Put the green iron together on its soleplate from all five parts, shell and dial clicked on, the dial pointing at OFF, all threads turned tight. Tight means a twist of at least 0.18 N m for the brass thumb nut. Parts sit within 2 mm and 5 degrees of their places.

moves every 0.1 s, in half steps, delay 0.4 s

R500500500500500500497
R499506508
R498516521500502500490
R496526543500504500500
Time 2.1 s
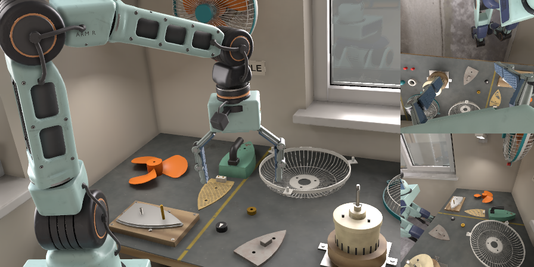C524 R506626465500600500401500514138e434529423

R493532568500504500485
R489538593500506500500
R490544608500508500482
R489546614500508500500
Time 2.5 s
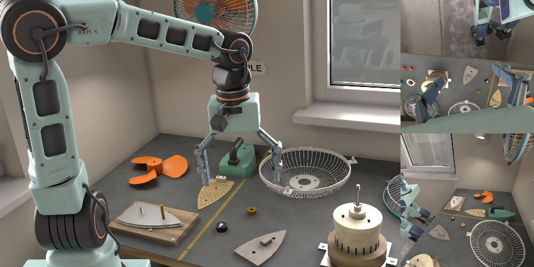C524 R506628468500600500401500515126e434529425

R488550618503508499482
R488552618503508499500
R486552617503508499481
R487552615502508501500
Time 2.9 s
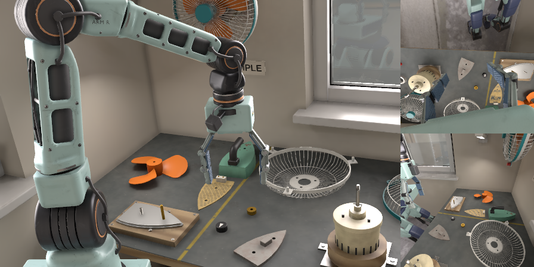C524 R504636488499600499402500520104e435529445

R489552616502508501482e501550595
R489554616503508499500e501554591
R485554619503508499482e501558584
R489552616503508499500e506562578
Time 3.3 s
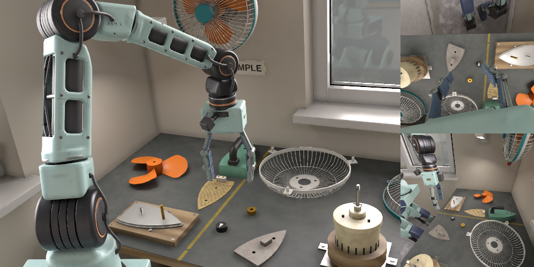C524 R501648513500600499403500526080e436535469

R489552616503508499492e508566572
R488552618503508499500e509572570
R488550618503508499500e510578566
R489548616503508499500e514584562
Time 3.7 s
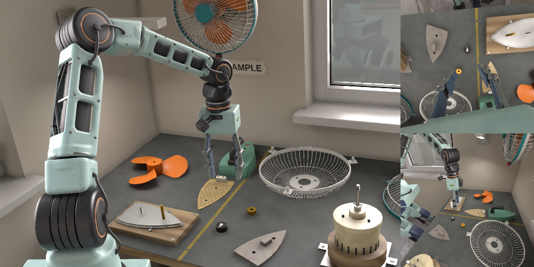C524 R499659538500600499405500532057e436548490

R489546614504508500500e519588555
R490542608504508500500
R492538596503508499500
R496530576502506501500
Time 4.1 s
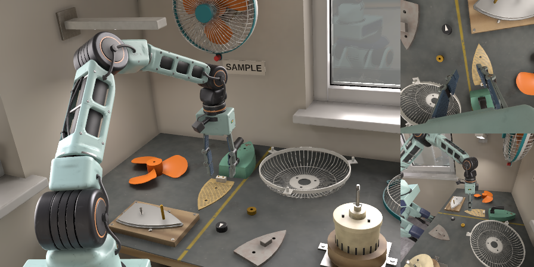C524 R496671563500600499407501537054e438564505

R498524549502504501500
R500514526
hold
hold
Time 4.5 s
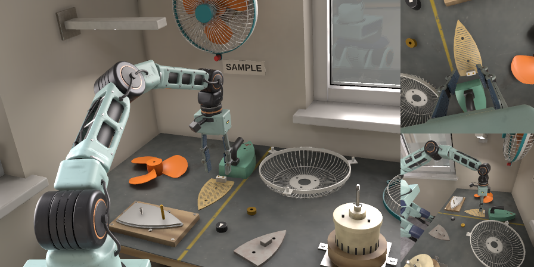C524 R494680585500600499410500543054e443584516

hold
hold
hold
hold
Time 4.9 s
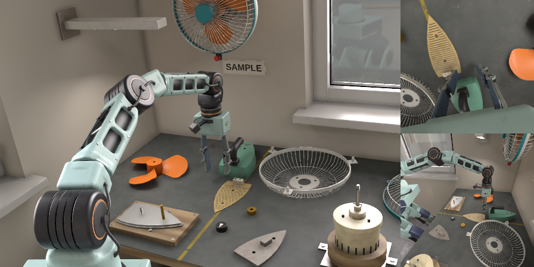C524 R494683590500600499410500544054e447593519

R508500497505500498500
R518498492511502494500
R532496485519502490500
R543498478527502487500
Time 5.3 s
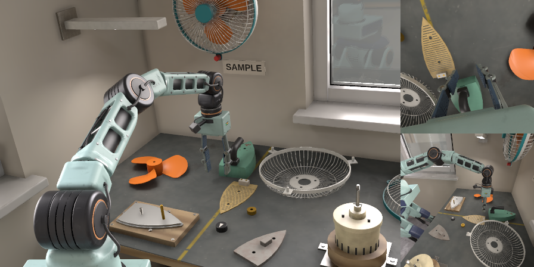C524 R494683590500600500410500544054e447593519

R550498472532504485500
R549496474530504484500
R538496481522504487500
R525498486514502493500
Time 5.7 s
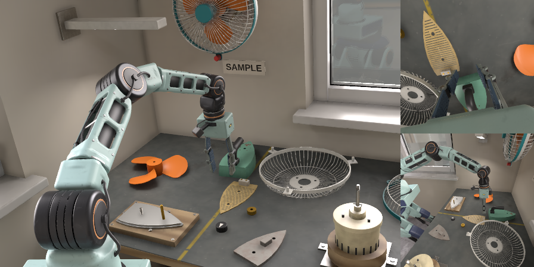C524 R499683588505599510411500545054e444585517

hold
R503500499
hold
hold
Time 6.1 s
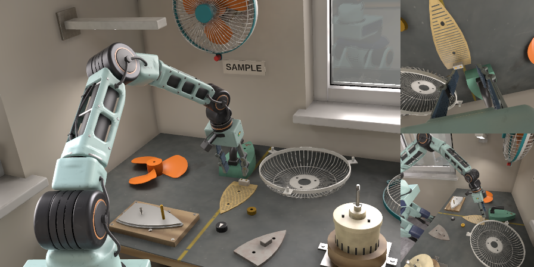C524 R508682582515594529412500547054e443571510

hold
R512506492500502500493
R523514485501504498491e507508505
R523530485
R514540493
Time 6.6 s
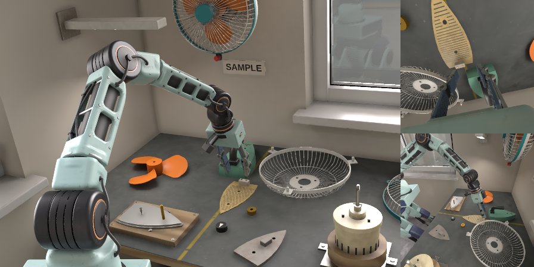C524 R509682582516594530412500547054e444570509

R508536497
R503522499
hold
R500502500
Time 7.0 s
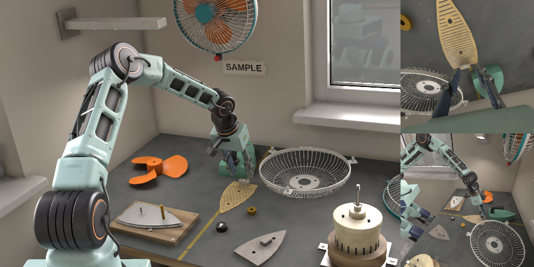C524 R512684580517594530413500548045e445572509

hold
R499500502500500500482
R500500500
hold
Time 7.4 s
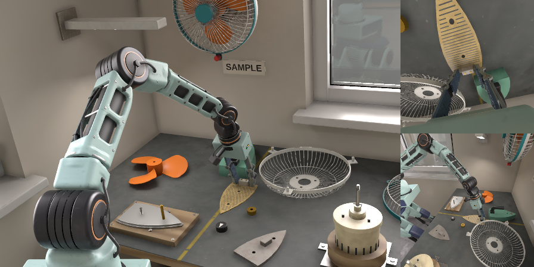C524 R513690579517594530413501549045e447574510

hold
hold
R500500500500500500494
hold
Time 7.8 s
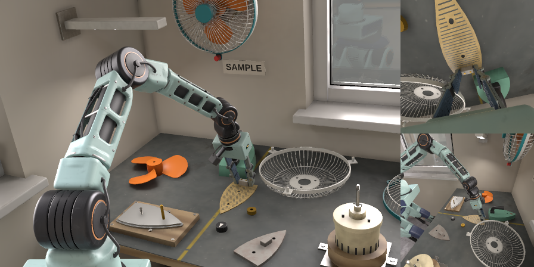C524 R513690579517594530413501549032e447574510

hold
R494466498498498499500
R485436494497494501500
R465430486496482500500
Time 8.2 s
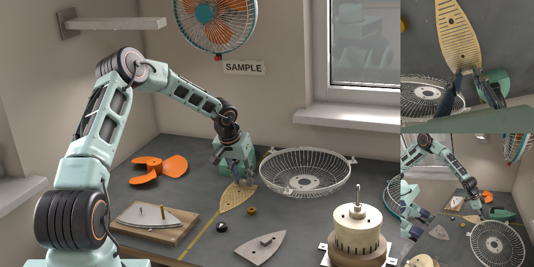C524 R513690579517594530413501549031e447574510

R442446479491468501500
R415456471489454500500
R394460463488444502500
R383468458490440503500e472444452
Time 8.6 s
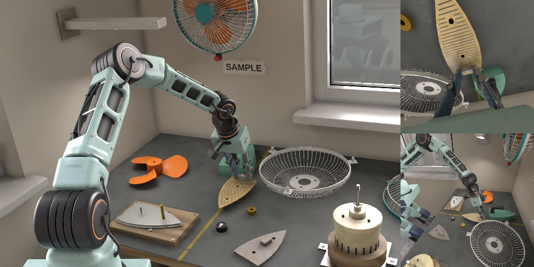C524 R512686579517594530412501547031e445570508

R381474457492438503500e473450453
R379480459494436504500
R383482458496436505500
R379486457498434506500
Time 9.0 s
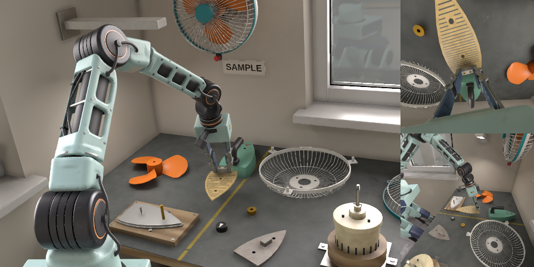C524 R495673573507596528401503517031e440557499

R381488459500436506500
R381492459503436508500
R381496457505438509500
R394502463508444507500
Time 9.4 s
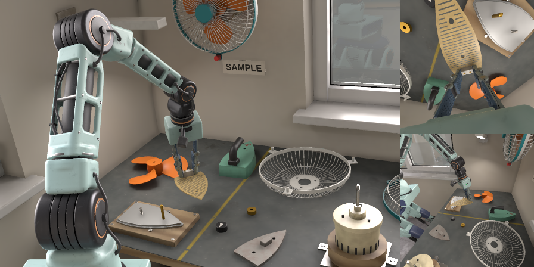C524 R472669565495597525403501476031e435547489

R409506469508452507500
R436508477504466506500e495498496
R462508487503480503500e495502502
R483506495501490503500e499502504
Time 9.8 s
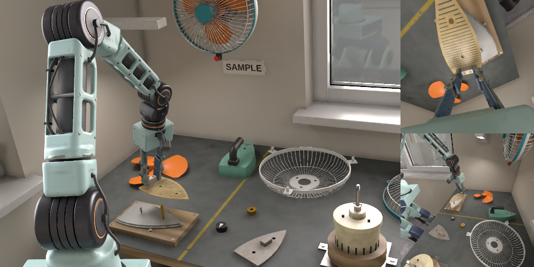C524 R443667555479596520429499430031e434541480

hold
R500500500
hold
hold
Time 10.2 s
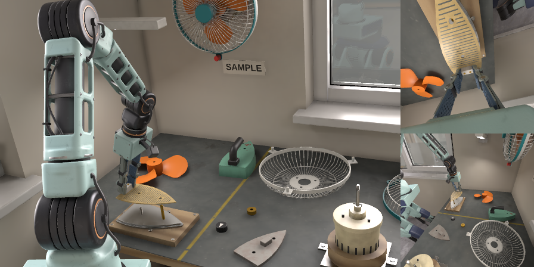C524 R429668550471594517449500414031e434540478

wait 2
R503504497
R505508493501498498500
R505518493
R502526494
R501534498
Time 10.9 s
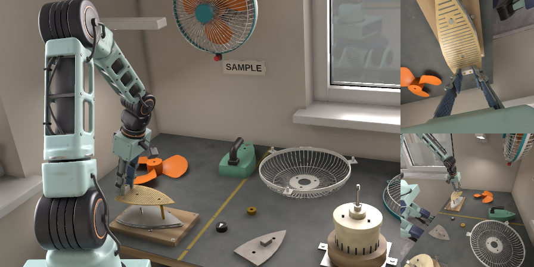C524 R428668549470594517452500412031e434540478

R500538500
R500542500
R502542501
R500530500
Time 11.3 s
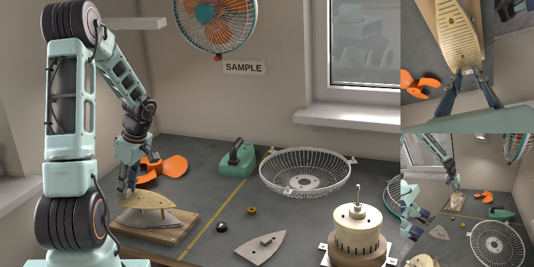C524 R429672548470594516452500412031e435541480

R500520500
R500508500
hold
hold
